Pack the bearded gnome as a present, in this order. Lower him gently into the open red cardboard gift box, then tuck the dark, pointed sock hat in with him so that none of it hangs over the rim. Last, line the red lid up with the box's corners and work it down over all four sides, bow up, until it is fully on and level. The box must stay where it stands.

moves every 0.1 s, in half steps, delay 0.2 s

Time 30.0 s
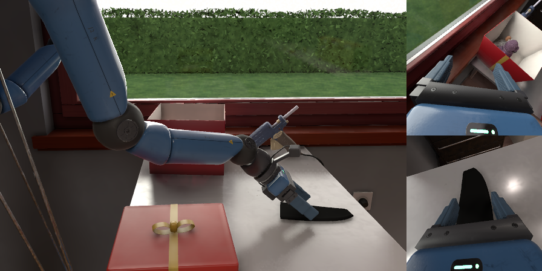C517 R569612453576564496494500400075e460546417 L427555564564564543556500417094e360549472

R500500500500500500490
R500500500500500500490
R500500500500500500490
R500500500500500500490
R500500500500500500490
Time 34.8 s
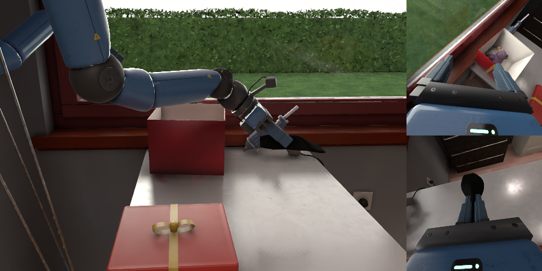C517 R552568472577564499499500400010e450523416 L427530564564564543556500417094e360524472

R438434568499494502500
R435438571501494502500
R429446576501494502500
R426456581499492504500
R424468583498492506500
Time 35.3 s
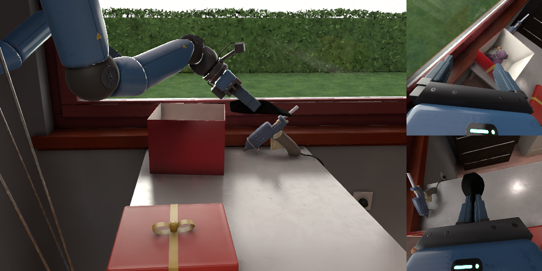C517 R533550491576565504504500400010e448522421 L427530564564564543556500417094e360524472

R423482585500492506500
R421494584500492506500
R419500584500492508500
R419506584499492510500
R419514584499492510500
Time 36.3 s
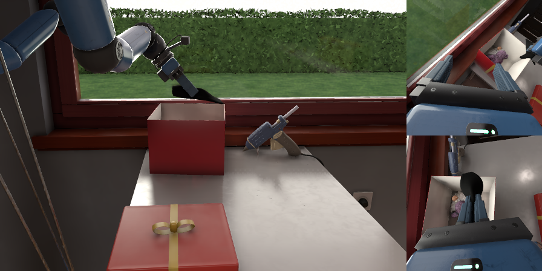C517 R492557533562578510516499401010e445512449 L427530564564564543556500417094e360524472

R494586498497498520500
R496578499497498518500
R498560499499500512500
R498538499500500508500
R498516499
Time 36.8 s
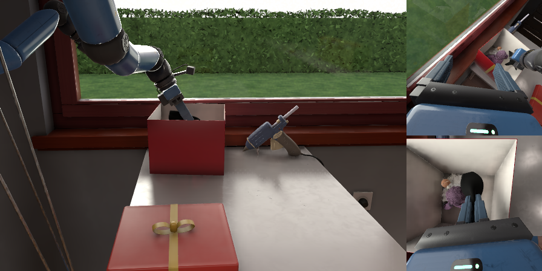C517 R490580534548588508517500401010e447509453 L427530564564564543556500417094e360524472

hold
hold
hold
R500500500
hold
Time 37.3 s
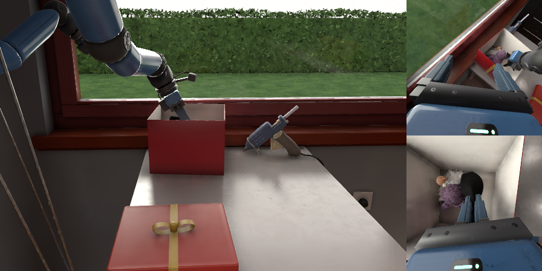C517 R490581534546588508517500401010e448509454 L427530564564564543556500417094e360524472

hold
R500498500500500500532
hold
hold
hold
hold
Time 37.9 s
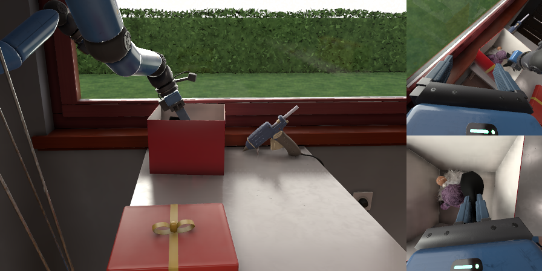C517 R490581534547588508517500401029e448508454 L427530564564564543556500417094e360524472

hold
hold
hold
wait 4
R496486499
R494466498
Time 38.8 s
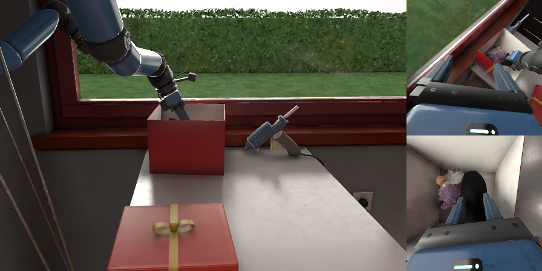C517 R490581534546588508517500401042e448509454 L427530564564564543556500417094e360524472

R490440499502500494500
R486418496502500486505
R491410479504500472500
R501414459506498462500
R512446425505498474500
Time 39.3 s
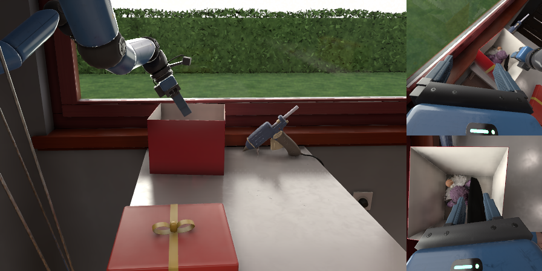C517 R488563532556582510517500402042e444513447 L427530564564564543556500417094e360524472

R521482394
R526500381500500500500
R529502379497498503500
R527506379497498503500
R524512380
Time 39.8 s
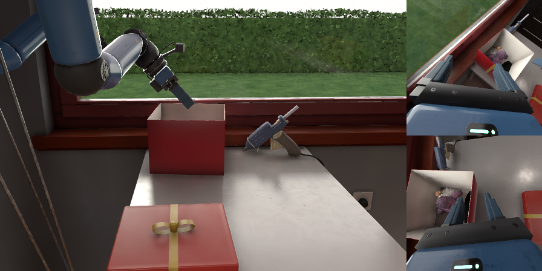C517 R493557505563576513519500402047e441523420 L427530564564564543556500417094e360524472

R523522384499500502500
R522530388
R522540390
R523548392
R522556396
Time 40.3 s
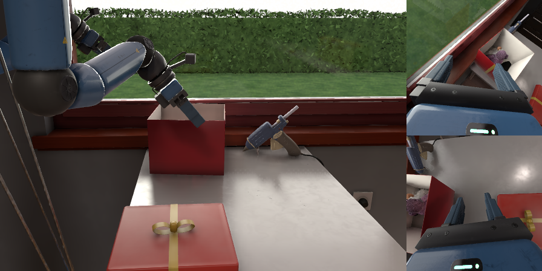C517 R499564473562578513520500402047e433524391 L427530564564564543556500417094e360524472

R519562399
R510566401
R502566401
R483564402
R463562409
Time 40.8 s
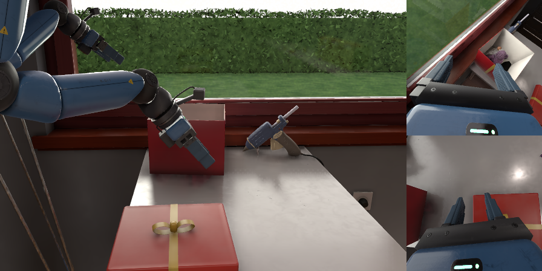C517 R503581444562578513520500402047e416518378 L427530564564564543556500417094e360524472

R449554422
R443544435
R454530456
R471518476
R487508488
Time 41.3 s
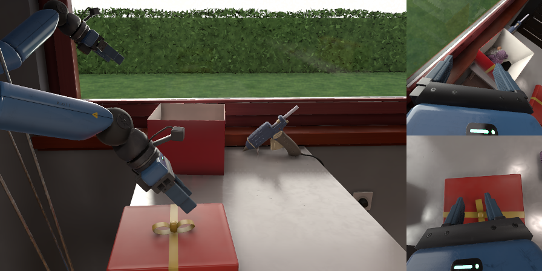C517 R491595425562577513520500402047e401511371 L427530564564564543556500417094e360524472

hold
L500500500
hold
R500502500
R498508499
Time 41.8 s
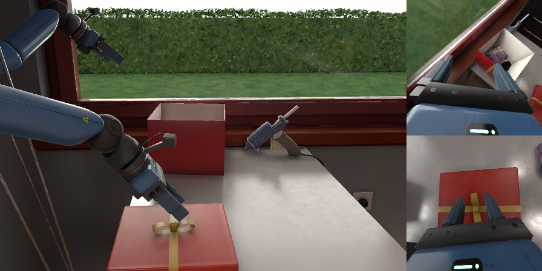C517 R489596423562577513520500402047e400510370 L427530564564564543556500417094e360524472

R494516498
R491530495
R489540493
R491532495
R495522496
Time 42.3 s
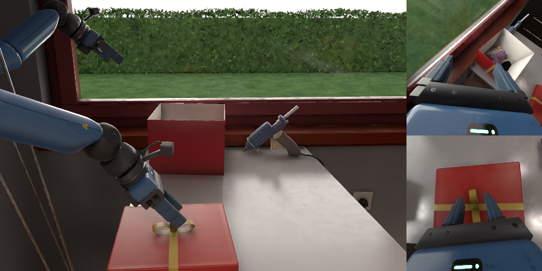C517 R487603422562577513520500402047e402511371 L427530564564564543556500417094e360524472

hold
R500502500
hold
R500500500499498502492
hold
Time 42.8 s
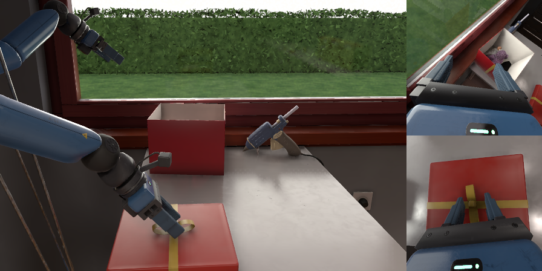C517 R487605422562578513520500402047e403511371 L427530564564564543556500417094e360524472

R498500499500500500500
hold
R500500500500500500492
hold
R500498500500500500492
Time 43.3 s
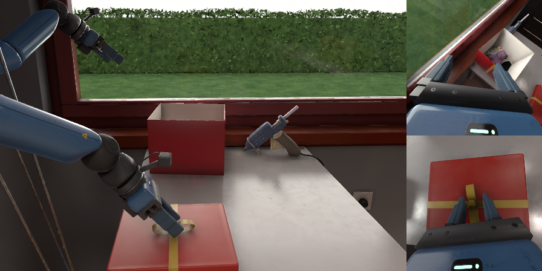C517 R486605422561578513521500402031e403511372 L427530564564564543556500417094e360524472

hold
R500500500500500500492
hold
R500500500500500500493
hold
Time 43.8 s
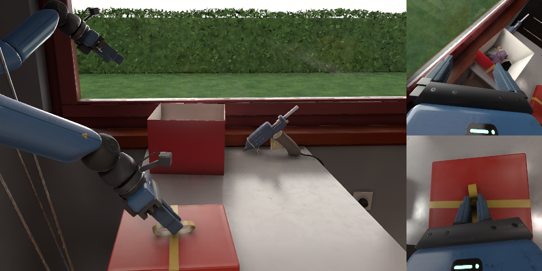C517 R486605422561578513521500402018e403511372 L427530564564564543556500417094e360524472

R500500500500500500493
hold
hold
hold
R502486501
R505470504
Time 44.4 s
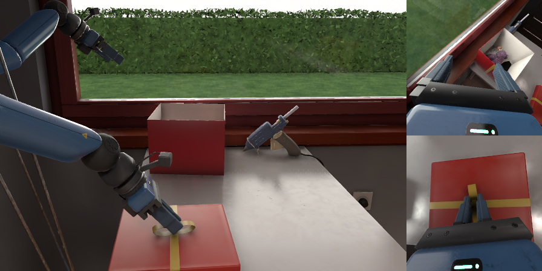C517 R486605422561578513520500402017e403511371 L427530564564564543556500417094e360524472

R513450512
R521436516
R521446516
R517466513
R511482507
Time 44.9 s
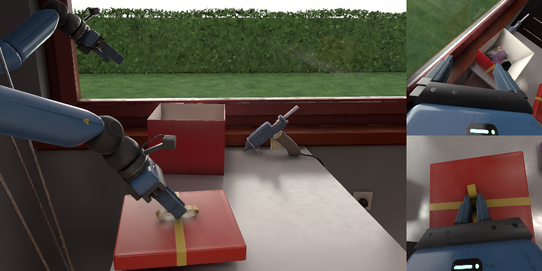C517 R490593424561578513521500402016e400510370 L427530564564564543556500417094e360524472

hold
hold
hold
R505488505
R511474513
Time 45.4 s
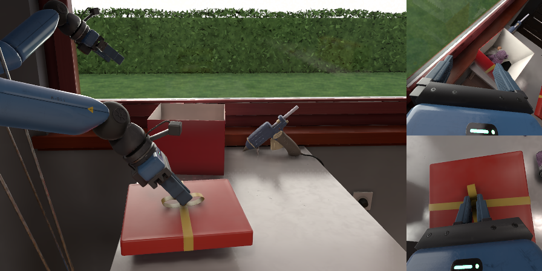C517 R491590425561578513521500402016e400510371 L427530564564564543556500417094e360524472

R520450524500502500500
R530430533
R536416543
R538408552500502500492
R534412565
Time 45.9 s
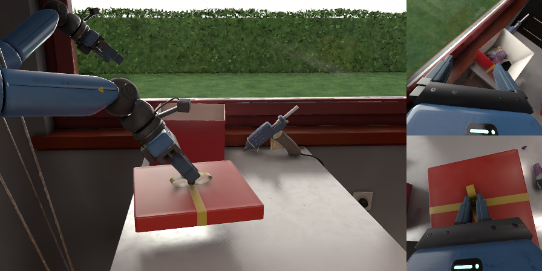C517 R499572435562578512519500402010e405513372 L427530564564564543556500417094e360524472

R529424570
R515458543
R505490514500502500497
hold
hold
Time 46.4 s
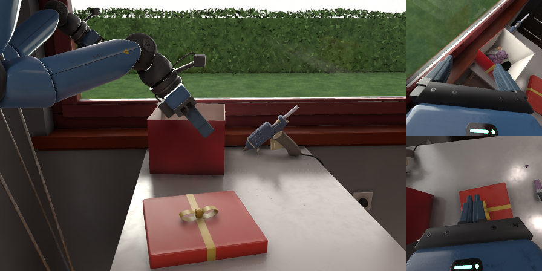C517 R504559446562578511518500402000e417518377 L427530565564564543556500417094e360524472

R497510495501498498540
R494526490501494496540
R491550481502490494540
R488570476502486492540
R487588472503484490535
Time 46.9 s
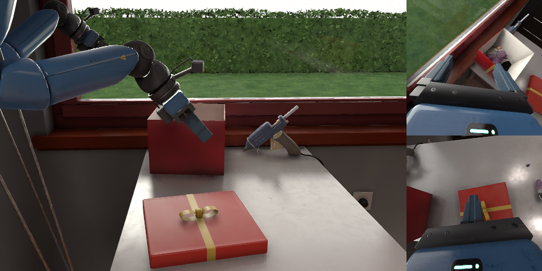C517 R502568443563576516524500403019e414517375 L427530564564564543556500417094e360524472

R489598472503484488500
R497596481502488492500
R506586493501492496500
R510560501
R508536502
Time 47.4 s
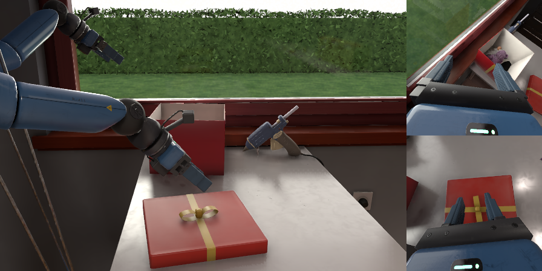C517 R501591438566571524534500406047e408515377 L426530564564564543556500417094e360524472

R504516501
hold
hold
hold
hold
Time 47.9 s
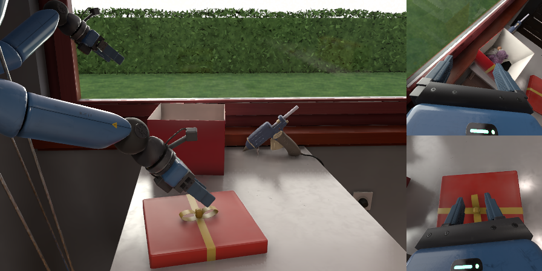C517 R502596438566571524534500406047e409517379 L427530564564564543556500417094e360524472

R498508499
R495518496
R492530492
R490536491
R491532494
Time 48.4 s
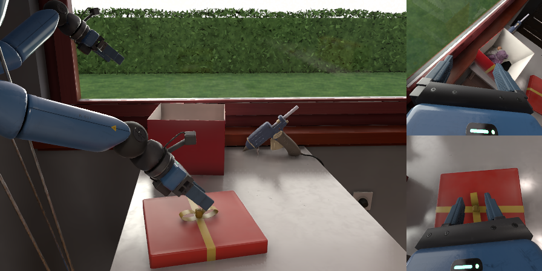C517 R501600438566571524534500406047e410517379 L427530564564564543556500417094e360524472

R495522496
R497510497
hold
R500500500
R500500500500500500492
